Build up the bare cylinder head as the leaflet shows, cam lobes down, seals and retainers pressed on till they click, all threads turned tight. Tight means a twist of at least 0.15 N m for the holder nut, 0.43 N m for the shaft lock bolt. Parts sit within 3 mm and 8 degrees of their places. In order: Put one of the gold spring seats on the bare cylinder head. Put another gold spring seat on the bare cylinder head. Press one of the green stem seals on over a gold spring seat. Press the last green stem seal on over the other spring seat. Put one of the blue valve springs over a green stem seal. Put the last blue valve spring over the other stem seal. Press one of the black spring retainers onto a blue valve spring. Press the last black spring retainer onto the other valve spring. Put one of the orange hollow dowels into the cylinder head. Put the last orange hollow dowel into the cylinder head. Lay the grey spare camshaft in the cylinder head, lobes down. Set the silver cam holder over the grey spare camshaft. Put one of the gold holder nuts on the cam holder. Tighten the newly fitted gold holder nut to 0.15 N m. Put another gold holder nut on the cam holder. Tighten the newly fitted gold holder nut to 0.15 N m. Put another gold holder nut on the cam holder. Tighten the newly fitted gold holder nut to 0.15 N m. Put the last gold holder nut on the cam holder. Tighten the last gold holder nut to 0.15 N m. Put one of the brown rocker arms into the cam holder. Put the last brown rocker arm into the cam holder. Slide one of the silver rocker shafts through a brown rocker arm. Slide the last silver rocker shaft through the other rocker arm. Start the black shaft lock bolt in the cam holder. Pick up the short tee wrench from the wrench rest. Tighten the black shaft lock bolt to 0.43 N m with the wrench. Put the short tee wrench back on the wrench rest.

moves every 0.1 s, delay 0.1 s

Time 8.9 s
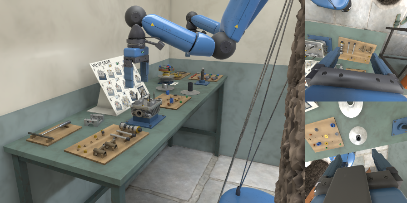C517 R558557688500600500547500588094e610514629 L483557491500600500453500412094e559523495

hold
B501499499
B505495498
B510490496
B515485493
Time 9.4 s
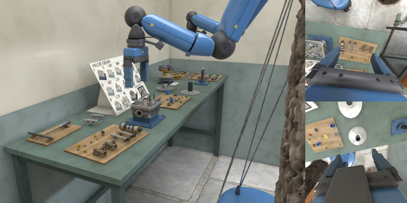C517 R559557689500600500548500588094e610514631 L483557493500600500452500412094e559523496

B520480490
B524476489
B527473488
B529470486
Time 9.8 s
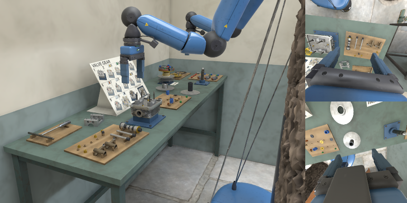C517 R559557705500600500550500586094e609514642 L477557510500600500450500414094e554523510

B530469485
B531468485
B532468485
B532468485
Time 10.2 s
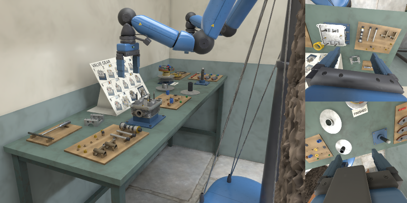C517 R562557727500600500554500584094e609514662 L471557537500600500446500416094e548523532

B530469486
R500500500 L500500500 B528471487
B526474488
B522478489
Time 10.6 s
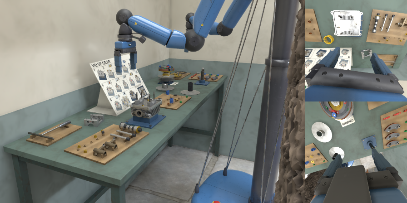C517 R565558749500600500558500582094e609514682 L466557563500600500442500418094e543523555

B518482491
B514486493
B509491496
B504496498
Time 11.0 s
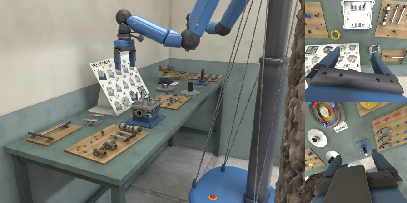C517 R568558761500600500560500580094e610514694 L464557577500600500440500420094e540523569

hold
hold
hold
hold
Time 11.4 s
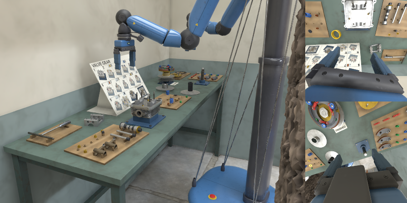C517 R568557761500600500560500580094e610514696 L464557578500600500440500420094e539523571

hold
L507505510500504500460
L516512519500509500460
L524519527500514500460
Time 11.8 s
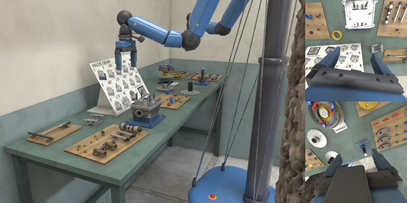C517 R568558762500600500560500580094e610514696 L466559581500600500437500423094e541523571

L530523533500518500500
L534526537500520500460
L534527539500521500460
L533527540501521500473
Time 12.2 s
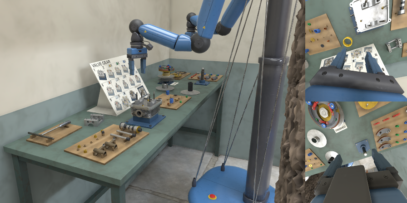C517 R568557761500600500560500580094e610514696 L479570596500600499418500443054e553527573

L533527540501520500500
L534527540501520500500
L534527539501520500500
L534527539500520500500
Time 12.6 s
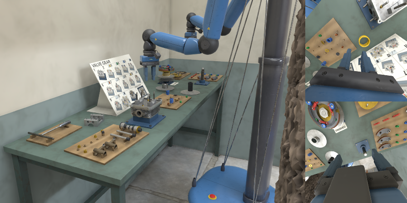C517 R568557762500600500560500580094e610514696 L495582614500600500404500472031e563529573

L534526539500521500500
L534527539501521499500
L533527540501520499500
L532526540501520500500
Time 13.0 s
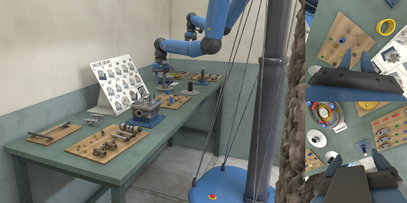C517 R568557761500600500560500580094e610514696 L510594631500600499400500504031e566529574

L531526537501519500500
L526524530501515500500
L519523523501511500500
L511521514501507500500
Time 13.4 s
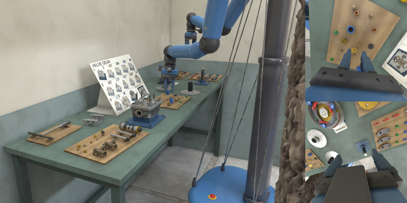C517 R568557762500600500560500580094e610514696 L523606645499600500404500529031e565528579

L505519506500503499500
L501512502
L500505501
hold
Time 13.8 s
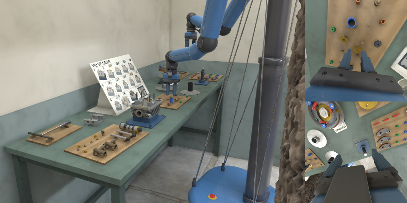C517 R568557762500600500560500580094e610514696 L525613648500600499406500534031e563528583

hold
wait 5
L500499499
hold
hold
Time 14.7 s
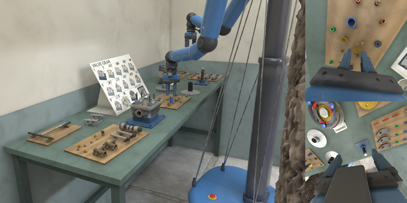C517 R568557762500600500560500580094e610514696 L525613648500600500406500533031e563528583

hold
L499509499
L497517499500501501500
L498515499
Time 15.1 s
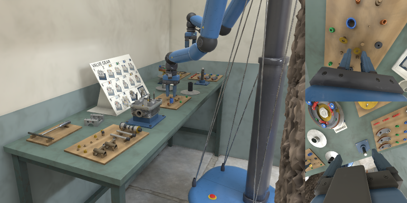C517 R568557761500600500560500580094e610514696 L525616647500600500406500534031e563527584

L499510499
L500505499
hold
hold
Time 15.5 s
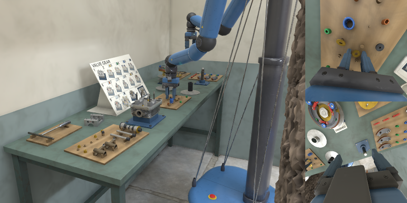C517 R568557761500600500560500580094e610514696 L524619648500600500406500534031e562527585

hold
L500503499500499500469
hold
hold
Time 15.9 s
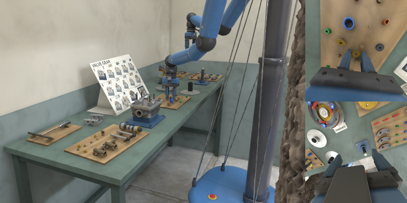C517 R568557761500600500560500580094e610514696 L524619648500600500406500534031e562527585

hold
hold
hold
L500501500
L500490500
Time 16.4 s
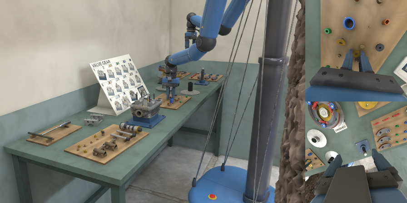C517 R568557761500600500560500580094e610514696 L524619647500600500406500534022e562527585

L499477499
L498470495
L496470489500501500500
L492475478
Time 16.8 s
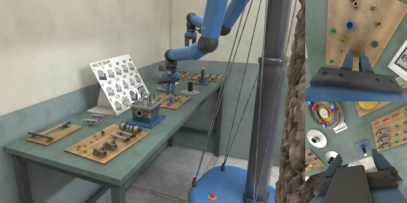C517 R568557762500600500560500580094e610514696 L523609646500600500406500534022e564528582

L486480467500501500500
L481481457500502500500
L478480450499502500500
L478479448499502500500
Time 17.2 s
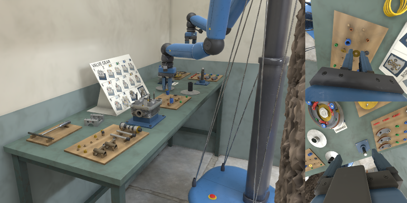C517 R568557762500600500560500580094e610514696 L516599630500600501407499536022e569529572

L478479447499502500500
L477479447499502500500
L477479447499502501500
L477479447499502501500
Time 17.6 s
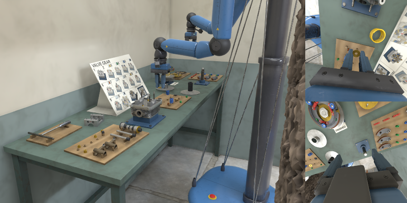C517 R568557761500600500560500580094e610514696 L506589607500600501408500539022e574529566

L477480447499502500500
L477483448499502500500
L478488451499502500500
L482496460499502500500
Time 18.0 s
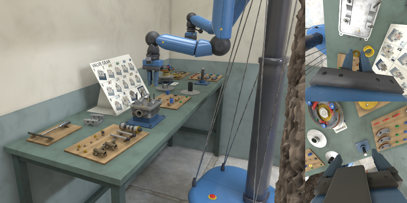C517 R568557761500600500560500580094e610514696 L496581584500600501409499541022e575529567

L487503472
L493510485
L497514494
L499510498
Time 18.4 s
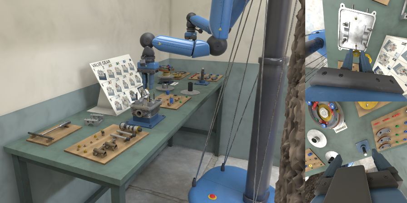C517 R568557761500600500560500580094e610514696 L491584574500600500410500543022e571529567

L500504500
hold
hold
hold
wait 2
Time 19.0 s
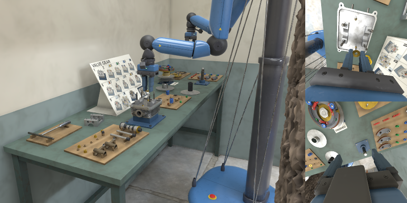C517 R568557761500600500560500580094e610514696 L491586574500600500410500543022e571529567

L500504500
L501510500
L501514500
L500516500
